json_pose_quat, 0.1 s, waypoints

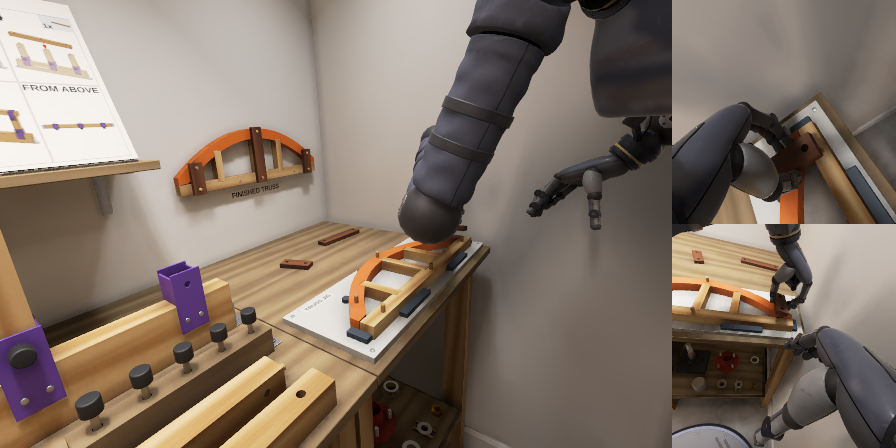R 267 36 131, -16 34 -93, 86 51 4, 96, tips 15 -12 123, 21 106 124, 4 106 125, -13 107 122, -28 104 102. L 436 205 76, -17 13 -98, -77 60 22, 28, tips 15 -24 125, 23 -67 125, 7 -66 126, -10 -42 56, -22 -42 51. Camera -375 466 327, 96 4 -28, 2 -100 -7
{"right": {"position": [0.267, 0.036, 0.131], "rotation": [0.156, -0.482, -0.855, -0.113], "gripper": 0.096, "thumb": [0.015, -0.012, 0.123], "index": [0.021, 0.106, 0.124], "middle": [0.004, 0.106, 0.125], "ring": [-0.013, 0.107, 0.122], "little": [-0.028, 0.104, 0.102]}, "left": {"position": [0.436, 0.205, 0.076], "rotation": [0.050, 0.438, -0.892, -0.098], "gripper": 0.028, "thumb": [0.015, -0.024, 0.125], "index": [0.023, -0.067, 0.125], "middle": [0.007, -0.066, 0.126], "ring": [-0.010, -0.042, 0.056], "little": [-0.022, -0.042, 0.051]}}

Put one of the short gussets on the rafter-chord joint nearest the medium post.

{"right": {"position": [0.267, 0.037, 0.130], "rotation": [0.155, -0.486, -0.853, -0.114]}, "left": {"position": [0.431, 0.199, 0.073], "rotation": [0.051, 0.442, -0.890, -0.099], "gripper": 0.013, "thumb": [0.016, -0.036, 0.121], "index": [0.023, -0.062, 0.124], "middle": [0.006, -0.060, 0.123], "ring": [-0.011, -0.042, 0.056], "little": [-0.022, -0.042, 0.050]}}
